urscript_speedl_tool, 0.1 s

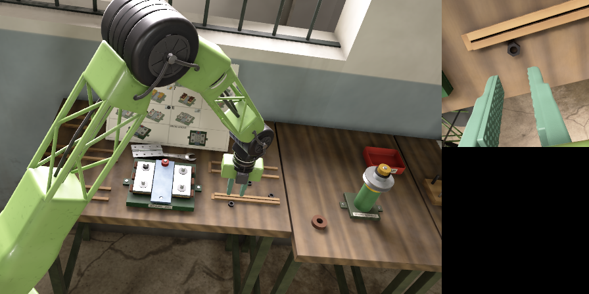R 186 934 802, 0 100 0, 100 0 -2, 27. Base. Camera 1003, 11 68 73, 99 -15 0

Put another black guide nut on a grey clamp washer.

speedl(in_tool([0.027, 0.002, 0.147, 0.00, 0.00, 0.00]), a=5)
rq_move(188)
set_base([0.000, 0.000, 0.00])
